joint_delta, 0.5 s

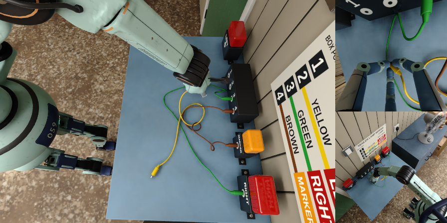R joints -9 47 87 -138 -28 -81, 601 177 30, 23 36 -90, -54 -72 -43, 9, tips 0 -12 144, 12 5 144, -12 4 144. Torso joints 285. Base. Camera 491 -191 628, -1 39 -92, 100 3 0

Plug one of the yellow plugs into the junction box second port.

R449468605527750711491t500501499i494499497m506499498 B500500500
